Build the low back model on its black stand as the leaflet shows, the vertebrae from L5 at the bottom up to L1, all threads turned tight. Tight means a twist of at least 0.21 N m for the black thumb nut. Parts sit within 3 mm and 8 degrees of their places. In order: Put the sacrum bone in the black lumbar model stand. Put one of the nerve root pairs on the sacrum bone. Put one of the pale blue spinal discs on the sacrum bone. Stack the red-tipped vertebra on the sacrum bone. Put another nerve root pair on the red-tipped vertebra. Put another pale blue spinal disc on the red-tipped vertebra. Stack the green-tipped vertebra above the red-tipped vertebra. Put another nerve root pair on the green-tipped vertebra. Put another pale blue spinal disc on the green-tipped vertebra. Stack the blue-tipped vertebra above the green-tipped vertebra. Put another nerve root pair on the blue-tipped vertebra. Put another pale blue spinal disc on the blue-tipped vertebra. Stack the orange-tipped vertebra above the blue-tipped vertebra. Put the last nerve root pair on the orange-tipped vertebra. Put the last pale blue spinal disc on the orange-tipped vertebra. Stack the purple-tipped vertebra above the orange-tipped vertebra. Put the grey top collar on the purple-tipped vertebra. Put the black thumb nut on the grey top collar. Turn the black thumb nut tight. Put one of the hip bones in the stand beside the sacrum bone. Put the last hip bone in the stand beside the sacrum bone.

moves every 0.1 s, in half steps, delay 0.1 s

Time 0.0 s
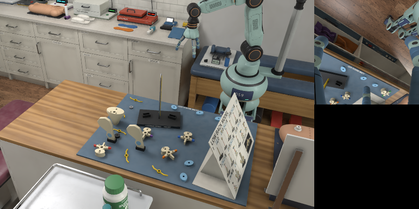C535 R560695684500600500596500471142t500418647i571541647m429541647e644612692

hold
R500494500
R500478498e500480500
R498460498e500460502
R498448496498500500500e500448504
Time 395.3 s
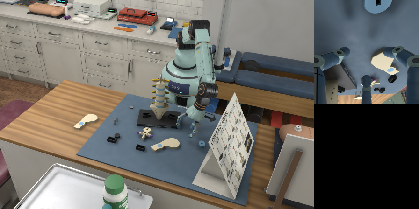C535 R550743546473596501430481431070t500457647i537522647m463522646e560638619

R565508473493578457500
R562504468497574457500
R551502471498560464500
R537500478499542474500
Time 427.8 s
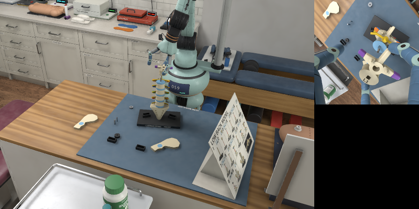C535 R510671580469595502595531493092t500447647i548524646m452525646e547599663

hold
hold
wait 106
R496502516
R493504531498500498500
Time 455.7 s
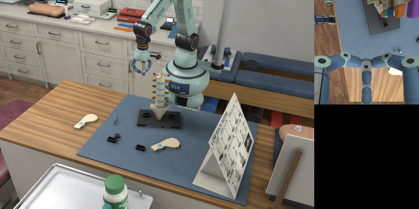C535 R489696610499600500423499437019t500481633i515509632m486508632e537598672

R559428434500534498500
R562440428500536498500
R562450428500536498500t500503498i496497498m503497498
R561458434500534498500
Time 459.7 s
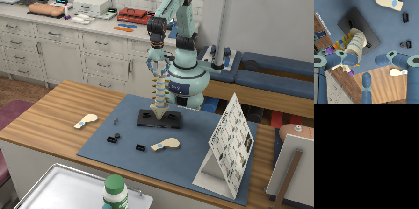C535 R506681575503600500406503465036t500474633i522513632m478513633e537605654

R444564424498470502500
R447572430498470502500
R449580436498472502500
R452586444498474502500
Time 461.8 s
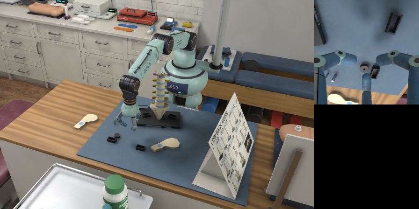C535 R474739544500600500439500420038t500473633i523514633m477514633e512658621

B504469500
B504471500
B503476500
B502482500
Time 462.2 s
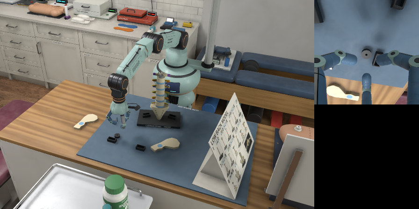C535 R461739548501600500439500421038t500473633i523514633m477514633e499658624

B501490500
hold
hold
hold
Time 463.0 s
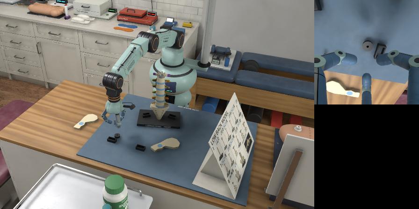C535 R456739549501600500439500420038t500473633i523514633m477514633e494658625

R502518498
R504536496500498500500
R507546495
R505540494500498502500
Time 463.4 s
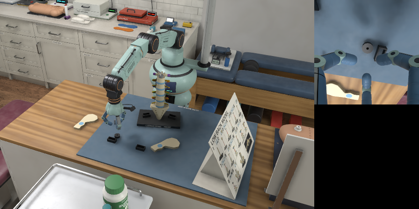C535 R456743549501600500440500420038t500473633i523514633m477514633e494660624

R502526498
R502508500
hold
hold
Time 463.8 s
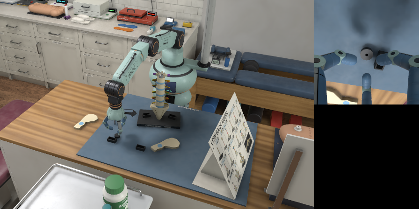C535 R457748548500600500441500420038t500473633i523514633m477514633e494663623

R500518498
R498534498
R498542498
R500538500
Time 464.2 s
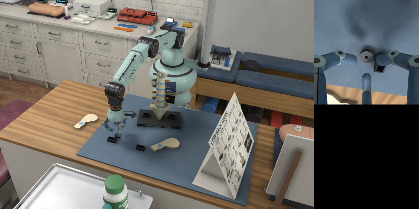C535 R457752548500600500441500420038t500473633i523514633m477514633e494665623

R500534500
R500528500
R500516500
R500506500
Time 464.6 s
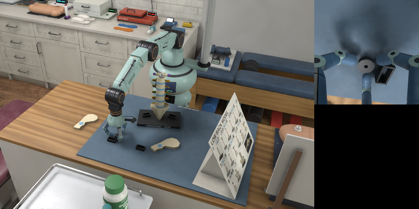C535 R457759548500600500441500420038t500473633i523514633m477514633e494670622

hold
Rt500507500i495497500m505497500
Ri490494500m510494500
Rm506496500
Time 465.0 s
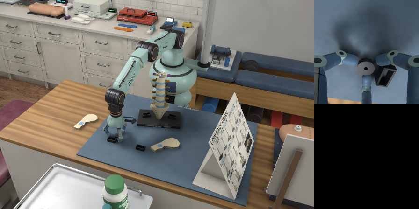C535 R457760548500600500441500420032t500477633i521512633m479512633e494670622

Rt500503500i496497500m505497500
Rt500500499i499499498m502499498
Rt500502497i496498496m506497496
Rt500504496i493496494m508496494
Rm507496495
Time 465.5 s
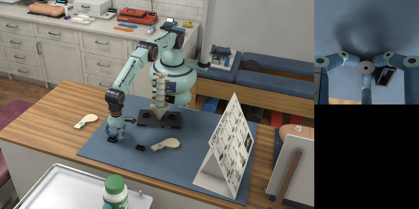C535 R457760548500600500441500420025t500478632i517510633m483510633e494670622

Rt500504498i494497497
hold
hold
hold
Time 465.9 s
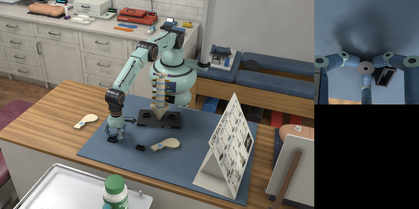C535 R457760548500600500441500420024t500479632i517509632m483509632e494670622

R500482500
R502460500
R508438499500488500500
R518424498500472500500
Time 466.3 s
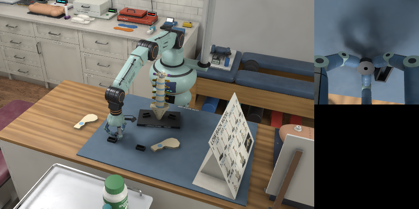C535 R457756548500600500441500420024t500479632i517509632m483509632e494667622

R532418497500448500500
R546416499502428500500
R552418502502420500500
R554420506500418498500
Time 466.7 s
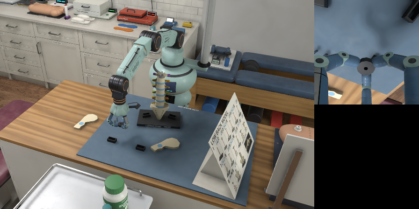C535 R464739547500600500473500404024t500479632i517509632m483509632e498654624

R555420510500418498500
R555424514502420500500
R555424516502418500500
R554424520500418500500
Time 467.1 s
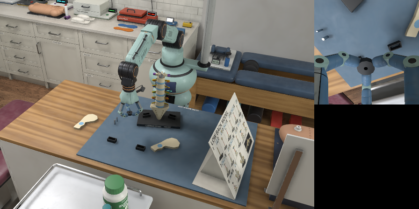C535 R475722549500600500533500406024t500479632i517509632m483509632e505640629

R554428524500418500500
R553430528502418500500
R555432530502418498500i494496496
R553432534500418498500m505496496
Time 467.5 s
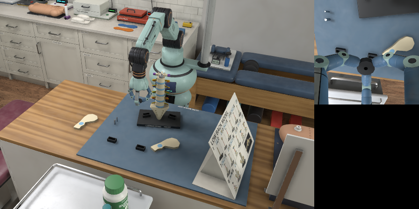C535 R487706554500600500582500443024t500479632i517509632m483509632e513626636

R552434538500418500500
R552436542502418500500
R552440544502418500500
R549442546500420500500
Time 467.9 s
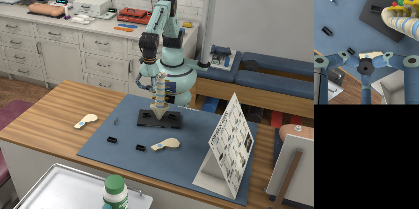C535 R499691562500600500600500501024t500479632i517509631m483509632e519614646

R547446549500420500500
R541452549502424498500
R525470531502452498500
R509490511
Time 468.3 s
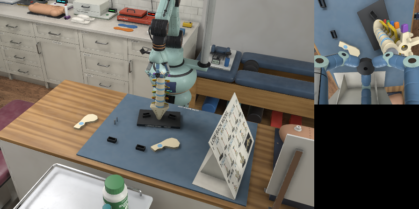C535 R509680573500600500582500557024t500479632i517509631m483509632e524605657

hold
hold
hold
hold
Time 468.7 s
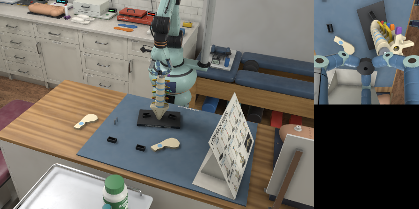C535 R510679574500600500578499563024t500479632i517509631m483509631e525604659

hold
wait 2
R516484522500470500500i495496497m505496498
R530474541500442500500
R528490541498448500500
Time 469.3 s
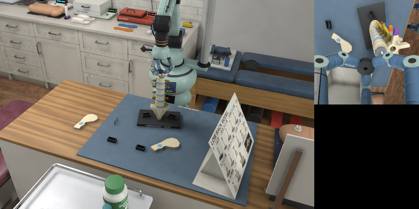C535 R512677577501600500568499573024t500479632i517509631m483509632e525603660

R518518524500470500500
R505520507
hold
R500500500500500500500
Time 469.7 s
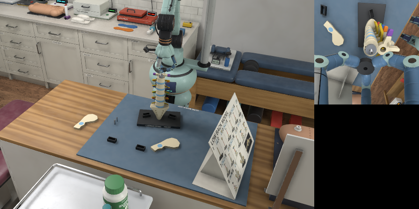C535 R515678581500600500552500585024t500479632i517509631m483509632e527600666

hold
hold
hold
R491506507
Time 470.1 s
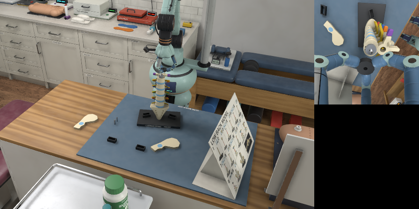C535 R515678581500600500552500585024t500479632i517509631m483509632e527600666

R484512516498502500500
R486518517
R491518511500502500500
R496512504
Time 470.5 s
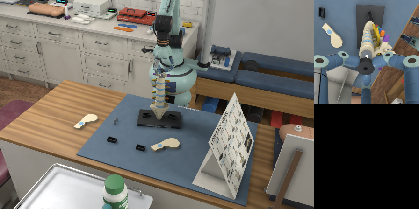C535 R513681584501600499553500585024t500479632i517509631m483509632e527599668

hold
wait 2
R500502500t500505498i495495497m507495496
R500506500
R500508500t500505497
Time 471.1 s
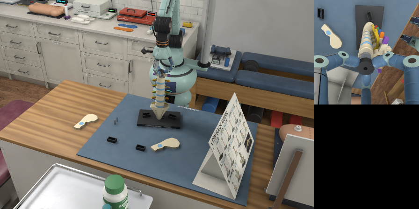C535 R512682584500600500553500585024t500478632i517509631m483509632e526600668

R500508500
R500510500
R500510500
R500506500
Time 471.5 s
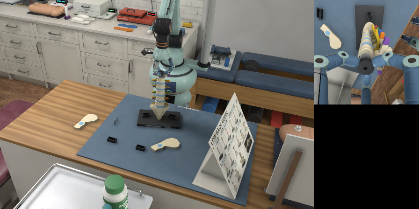C535 R512684584500600500553500585024t500478632i517508632m483508632e526600667

hold
hold
R498500498500508500500
R500502498500544500500
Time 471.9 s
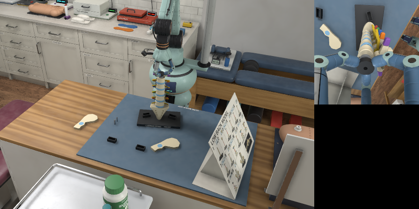C535 R513685584500600500553500585024t500478632i517508632m483509632e526600667

R500504498500584500500
R500504498500604500500
R500504498500608500500
R498502498500606498500
